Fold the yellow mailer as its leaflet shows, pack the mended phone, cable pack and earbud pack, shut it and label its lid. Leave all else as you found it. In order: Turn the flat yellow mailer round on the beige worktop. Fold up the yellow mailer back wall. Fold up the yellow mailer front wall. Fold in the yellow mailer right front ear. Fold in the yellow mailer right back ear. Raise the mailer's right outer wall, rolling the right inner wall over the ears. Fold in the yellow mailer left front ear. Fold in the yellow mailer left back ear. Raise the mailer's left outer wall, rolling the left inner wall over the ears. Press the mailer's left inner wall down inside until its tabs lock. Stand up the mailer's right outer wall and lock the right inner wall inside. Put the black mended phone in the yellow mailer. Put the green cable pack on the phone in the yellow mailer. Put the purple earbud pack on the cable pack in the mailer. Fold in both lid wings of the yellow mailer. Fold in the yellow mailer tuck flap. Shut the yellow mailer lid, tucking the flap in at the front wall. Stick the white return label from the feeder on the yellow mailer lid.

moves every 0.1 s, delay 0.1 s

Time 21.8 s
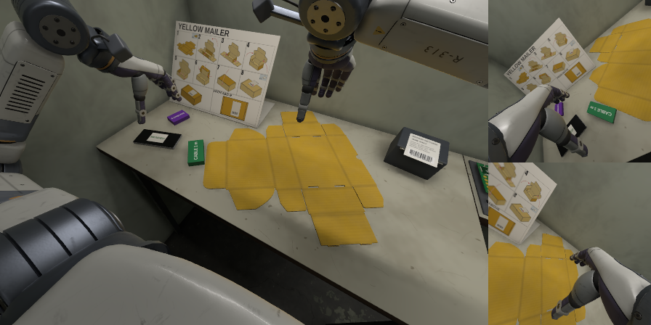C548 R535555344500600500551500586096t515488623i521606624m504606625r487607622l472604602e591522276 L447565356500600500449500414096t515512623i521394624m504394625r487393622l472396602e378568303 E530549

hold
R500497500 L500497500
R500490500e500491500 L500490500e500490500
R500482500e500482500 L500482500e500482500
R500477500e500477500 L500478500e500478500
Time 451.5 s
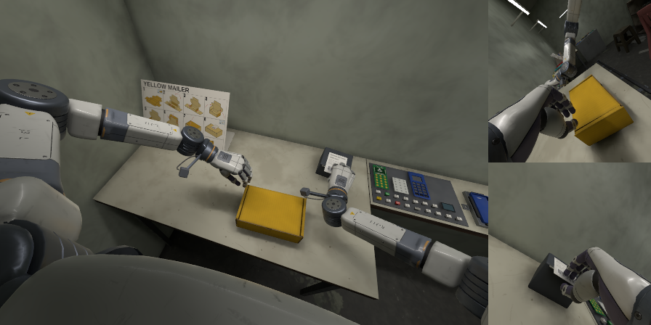C552 R590656360531572562532430564014t515531624i521560625m504560626r487558622l473562609e612600255 L497639338534593490410536526010t515465624i521441625m504441625r488440622l472438610e399555326 E518552

Rt500504500i500495500r500494500l500495500
Rt500504500i500496500l500495500
Rt500505500i500500499r500499499l500495500
Rt500506500
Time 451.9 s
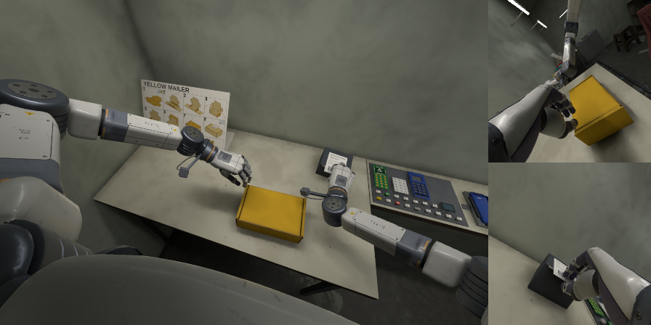C552 R590655360531572562532430564009t515534625i521556626m504560626r487554623l473555609e612600256 L497639338535593490410536526010t515465624i521441625m504441625r488440622l472438610e399555326 E518552

Rt501506498i499495498m500498499r501496498
Rt501507498i499492499m500497499r501497499
Rt501507497
Rr500498499
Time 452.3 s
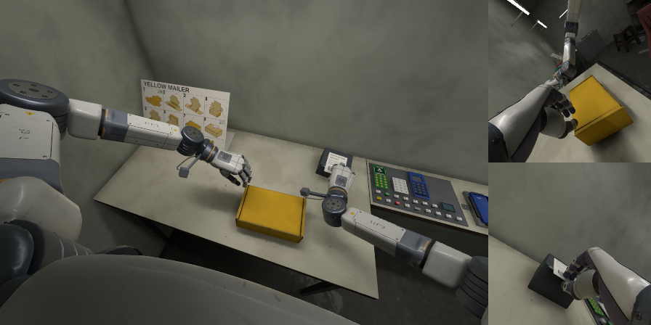C552 R590655360531572562532430564006t515535625i521555626m504558625r488553622l473553609e612600256 L497639338535593490410536526010t515465624i521441625m504441625r488440622l472438610e399555326 E518552

Rt501508497i500495498
hold
hold
Rt501508498i500495498
Rt501509498i500494498
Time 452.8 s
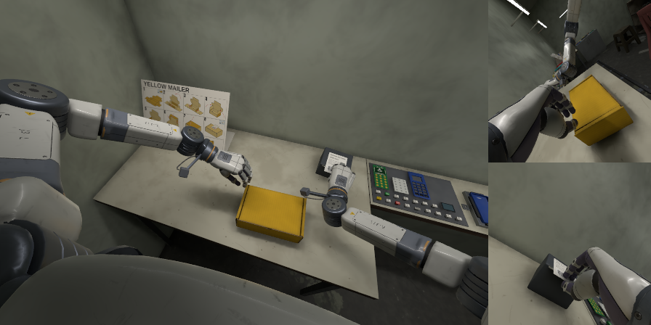C552 R590655360531571563532430564005t515536624i521555626m504557625r487553622l473553609e612600256 L497639338535593490410536526010t515465624i521441625m504441625r488440622l472438610e399555326 E518552

Rt501510497i499493498m500498500
Rt501512496i499492497m500498499
hold
Rt501513496i500491497m500497499
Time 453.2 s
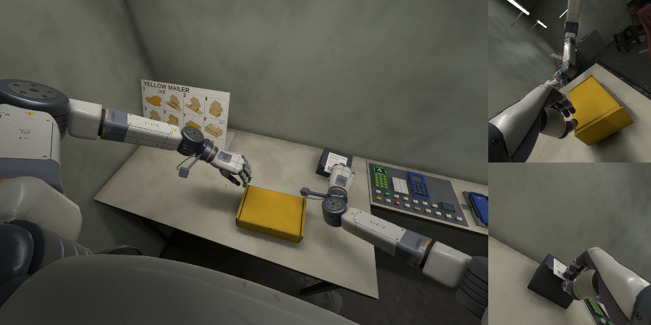C552 R590655360531571563532430564005t515537624i521554626m504557625r487553622l473553609e612600256 L497639338535593490410536526010t515465624i521441625m504441625r488440622l472438610e399555326 E518552

hold
Rt501515495i499490496m501497499
hold
Rt501516494i499488495m500496498r501498499
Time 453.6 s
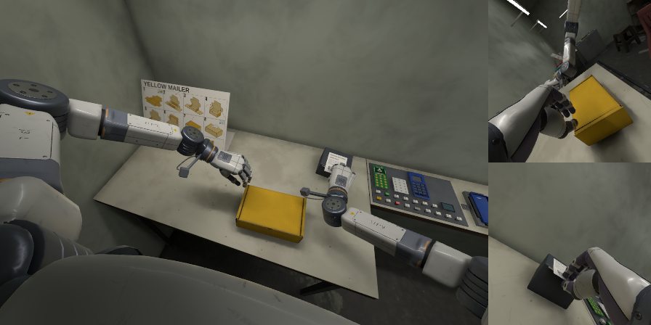C552 R590655360531571563532430564004t515537624i521554626m504557625r487553622l473553609e612600256 L497639338535593490410536526010t515465624i521441625m504441625r488440622l472438610e399555326 E518552

Rt501517494
R501501501500499500500t502518493i499487495m500495498
R501496501501499500500
R501492502502500499500i498486494
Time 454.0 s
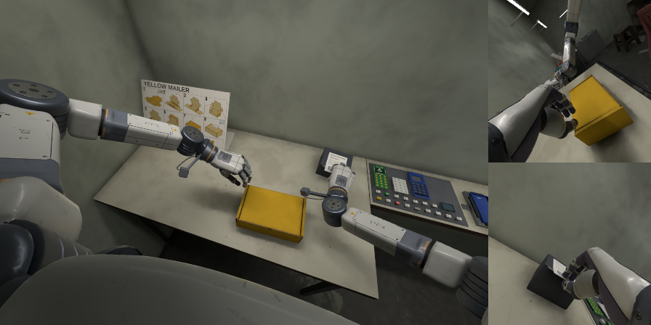C552 R590654360531571563532429563001t516540623i522555626m504556625r488553621l473553609e613600255 L497639338535593490410536526010t515465624i521441625m504441625r488440622l472438610e399555326 E518552

R501490502502500499500i498484493m500496498l500498500
R500487501503500498500
R499483500504500498500
R499480499506500497500
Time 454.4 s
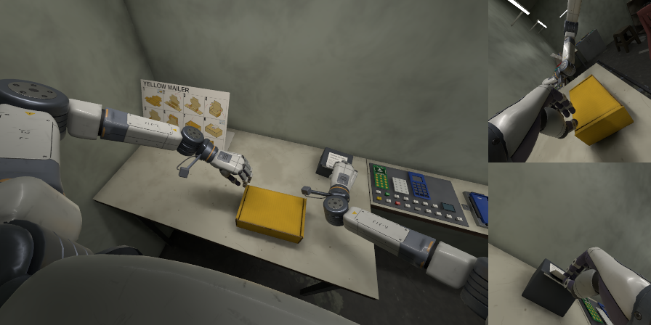C552 R590649360533568566530426560000t515543622i520553625m504554624r488552621l473551609e613599254 L497639338534593490410536526010t515465624i521441625m504441625r488440622l472438610e399555326 E518552

R500477499507500497500e504495499
R500475499508500497500t502512496m501496499e505494500
R500474499508500496500e505494500
R499471498509500495500
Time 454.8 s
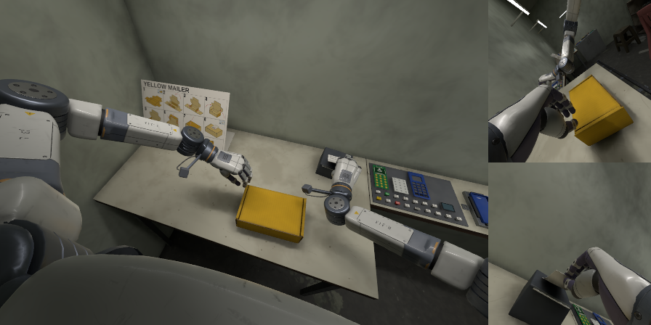C552 R590639360536559572527419553000t515543622i519552625m504555624r488551621l473551609e616597254 L497639338535593490410536526010t515465624i521441625m504441625r488440622l472438610e399555326 E518552

R498468496509500496500
R497464493509500496500
R496460491509500496500e508491496
R496468493507500496500e506492498
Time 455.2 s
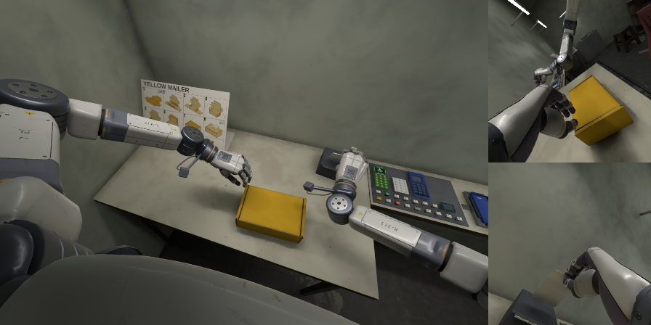C552 R589625358539547579521412542000t515543623i519553625m505555625r488551621l473551609e618594252 L497639338535593490410536526010t515465624i521441625m504441625r488440622l472438610e399555326 E518552

R498483497504500498500e503495500
hold
hold
hold
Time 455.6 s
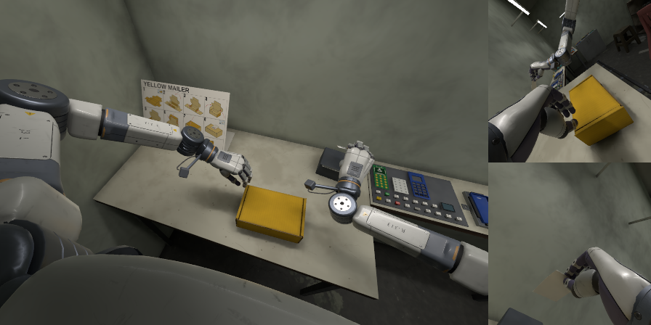C552 R588619357540542581519409538000t515543623i519553625m505555625r488551621l473551609e619593252 L497639338535593490410536526010t515465624i521441625m504441625r488440622l472438610e399555326 E518552

R484501490500499500500
R467502481499498500500t502511495i500485493m500495497
R457502476499497500500
R458501477499498500500e490512504
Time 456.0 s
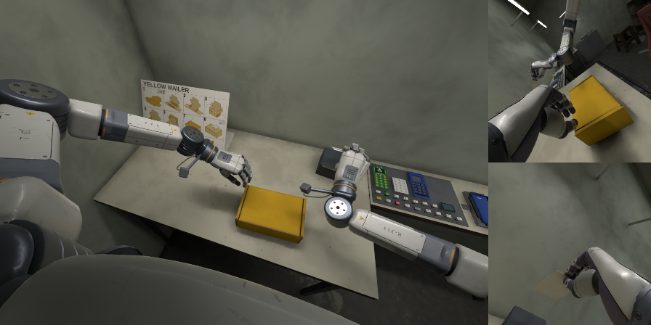C552 R580619352539543581518410539000t514543623i518552625m505554624r488551621l473551609e617597252 L497639338534593490410536526010t515465624i521441625m504441625r488440622l472438610e399555326 E518552

R459502477499498501500e488512505
R460502478499498501500e486513505
R460502477499497500500i503484493m500497499e484515504
R459501477499497500500e483516505
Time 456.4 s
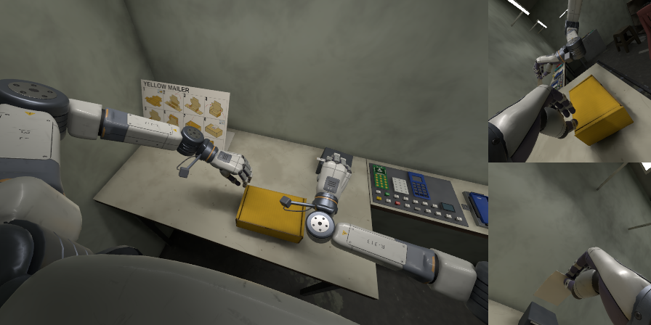C552 R563620343536545582518410541000t514542622i517552625m504554624r488551621l473551609e611602254 L497639338534593490410536526010t515465624i521441625m504441625r488440622l472438610e399555326 E518552

R459502476e480518505
R459501477499498501500e478517506
R459502477499497501500e477517505
R459502478499497500500e474522498
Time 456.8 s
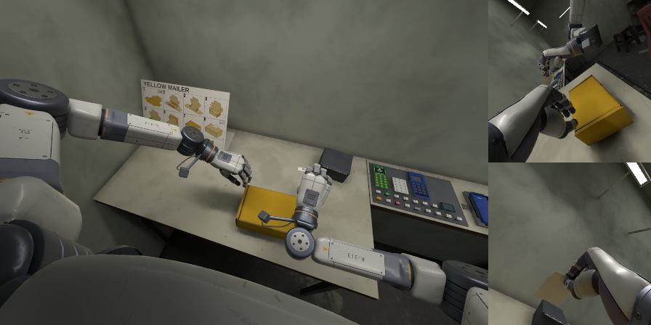C552 R545620333533546583517411543000t514542622i517551625m504554624r488551621l473551609e603609256 L497639338534593490410536526010t515465624i521441625m504441625r488440622l472438610e399555326 E518552

R463505478499498500500e473525491
R468507478499498500500e476522489
R478513480e482519485
R487518482e487517479
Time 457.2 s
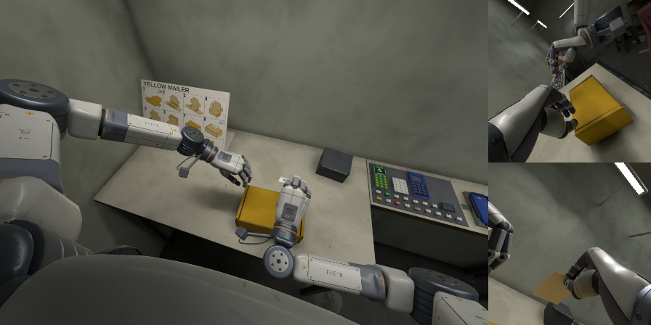C552 R531623324530547583516412544000t514542622i517551625m504554624r488551621l473551609e593618252 L497639338535593490410536526010t515465624i521441625m504441625r488440622l472438610e399555326 E518552

R493521485
R495520486
R496520487
R496519489499500501500t503511496
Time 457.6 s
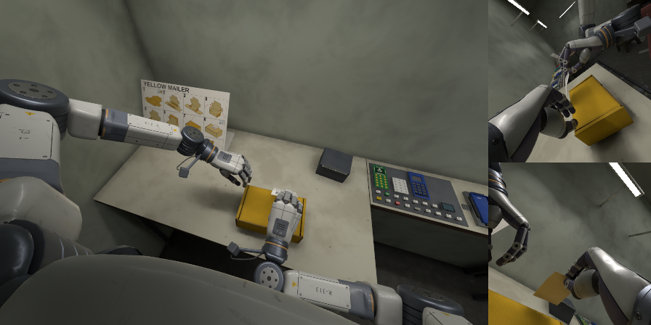C552 R528630319530547583516412544000t514542622i517551625m504554624r488551621l473551609e590622247 L497639338534593490410536526010t515465624i521441625m504441625r488440622l472438610e399555326 E518552

R497518492497500501500
R498516495496500502500
R499515496493500502500
R499513497491500503500
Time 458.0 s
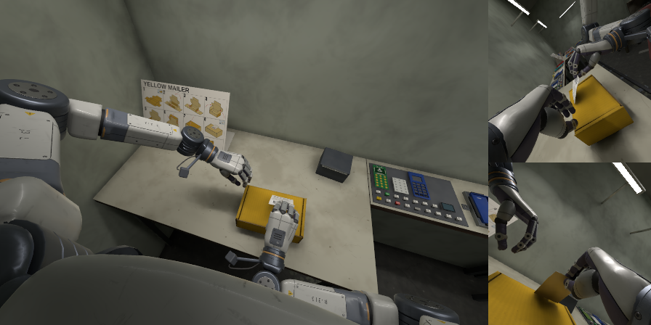C552 R527637315529550582517413547000t514542622i517551625m504554624r488551621l473551609e589624243 L497639338535593490410536526010t515465624i521441625m504441625r488440622l472438610e399555326 E518552

R499511497489500504500e501500498
R499510496488500505500e502500498
R499509496487500505500e502500498
R499508497486500504500
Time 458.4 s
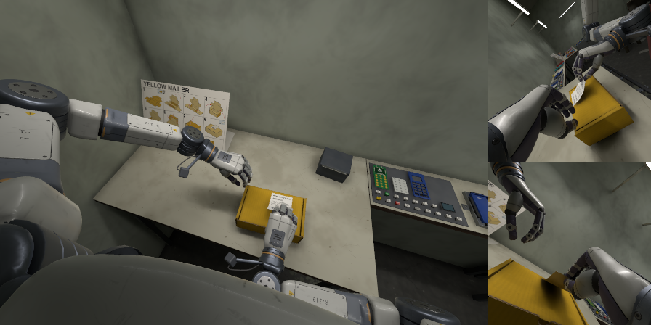C552 R526643313526565572522424561000t514542622i517551625m504554624r488551621l473551609e589624241 L497639338535593490410536526010t515465624i521441625m504441625r488440622l472438610e399555326 E518552

R499507498486500504500
R499506498488500505500
R499504499492500503500
hold
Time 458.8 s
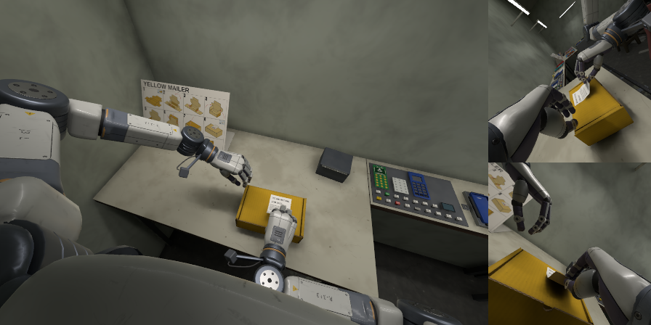C552 R525647311521578559527437573000t514542622i517551625m504554624r488551621l473551609e589625240 L497639338535593490410536526010t515465624i521441625m504441625r488440622l472438610e399555326 E518552

hold
hold
L517504495501500505500
L535509490502500510500
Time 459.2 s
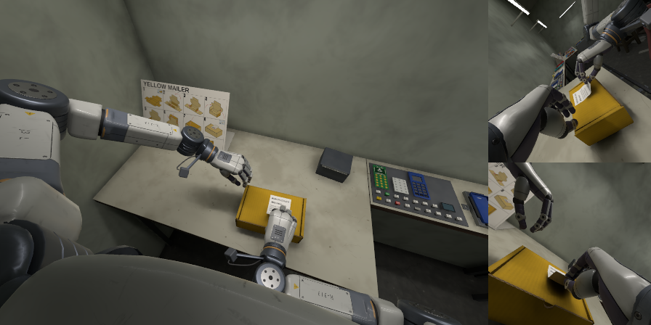C552 R525647311521579558527438574000t513542622i517551625m504554624r488551621l473551609e589625240 L497639338534594490410535526010t515465624i521441625m504441625r488440622l472438610e401555327 E518552

L546511487503500513500
L546511488504500513500
L544511488504500512500
L540511489504500512500
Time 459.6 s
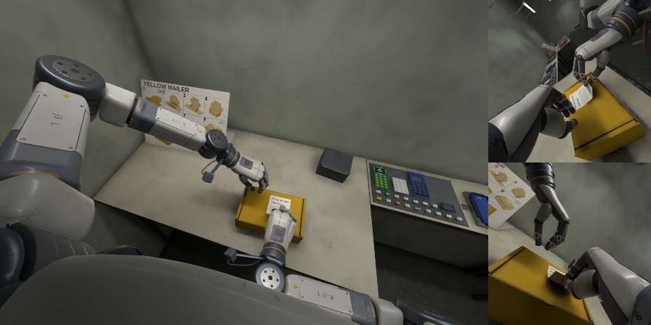C552 R525647311521579558527438574000t514542623i517551625m504554624r488551621l473551609e588625240 L514644333517598494406518527010t515465624i521441625m504441625r488440622l472438610e427546338 E518552

L535512490503500510500
L532512491503500509500
L524513493502500507500
L517512495502500505500
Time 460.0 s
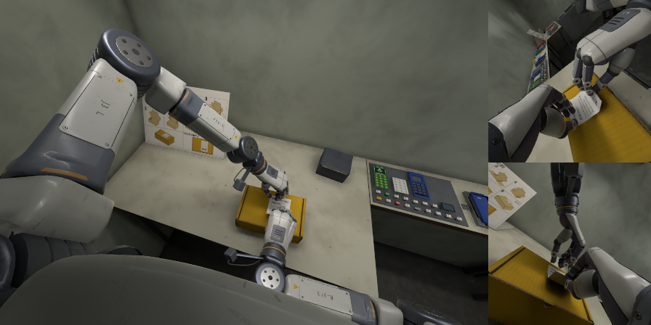C552 R525647311521579558527438574000t514542623i517551625m504554624r488551621l473551609e588625240 L528649329503600499404503528010t515465624i521441625m504441625r488440622l472438610e452540340 E518552

L508511497
L503509499
R500500500 L500509500
L499509500
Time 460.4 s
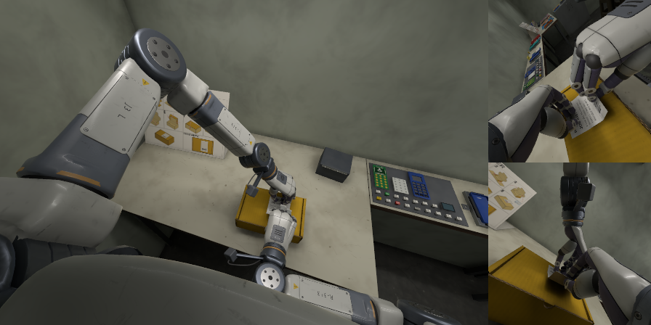C552 R525647311521579558527438574000t513542622i517551625m504553624r488551621l473551609e589625241 L531653328500600500404500528010t515465624i521441625m504441625r488440622l472438610e457542340 E518552

L499509500i500500501
Lt500497499i500501500
Lt501492498i500503499m500501500
L499509501t501487496i500505498m500503499
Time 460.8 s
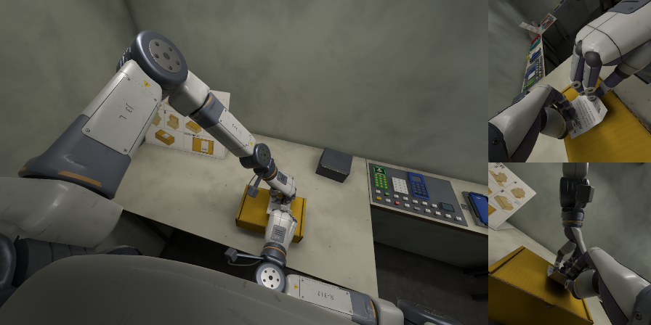C552 R525647312521578558527438574000t513541623i517551625m504553624r488551621l473551609e589625241 L531653329500600500404500528010t515466624i521442625m504441625r488440622l472438610e457542340 E518552

hold
Lt501488496
Lt501495499
Rt501506498i502492497m500499499 Lt501497499i500499500m500499501
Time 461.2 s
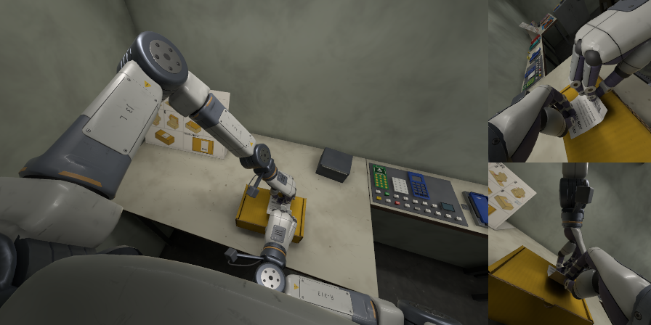C552 R525647312521579558527438574000t514541623i517551625m504553624r488551621l473551609e589625241 L531653329500600500404500528000t516457621i521447623m504445623r488440622l472438610e457543340 E518552

Rt499500500i500500501m500500501 Lt500498500i500499501
Rt500498500i499502500m500502500r500502500l500502500 Lt501500500i500498501
Rt500496500i498504499m500504500r500505500l500505500 Lm500498501
Rt501488500i499513499m500510500r500509500l500514500 Lt500502501i500497501m500498502
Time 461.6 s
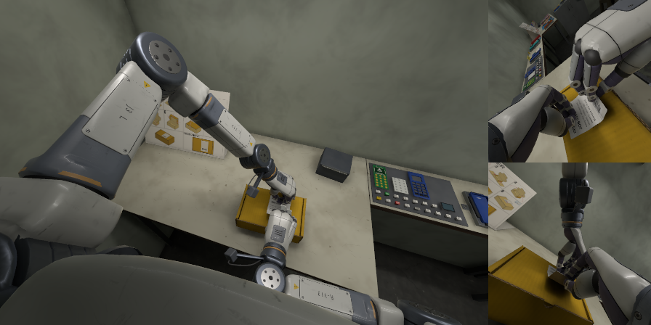C552 R525647312521579558527438574000t513540623i517553625m504554624r488552621l473552609e589625241 L531653329500600500404500528000t516457621i521446623m504445623r488440622l472438610e457543340 E518552

Rt502473501i500525501m500521501r500520501l499522501 Lt500503502
Rt503471500i501518501l500522500 Lt500504502i500496502
Rt503475499i503514500m500512500l499514500 Lm500497502
Rt503482499i503505500r499508500l500508499 Lt500505502
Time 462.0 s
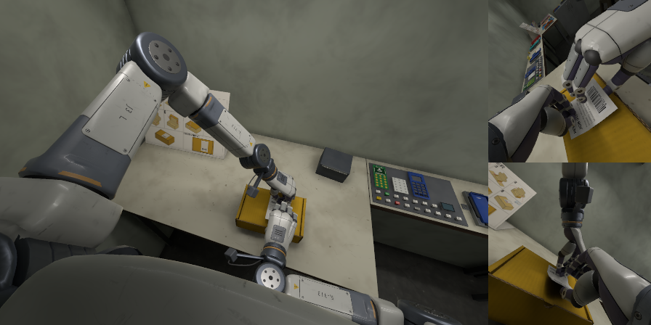C552 R526647312521578558527438574043t515517624i517573625m504574625r488571622l473575610e589625241 L531653329500600500404500528000t516457622i521446623m504445623r488440622l472438610e457543340 E518552

Ri503503500m500502500 Lt500506502
Rt500502501
Rt499511501r500502500 Lt500507502m500496502
Rt498512501i501500500 Li500496502
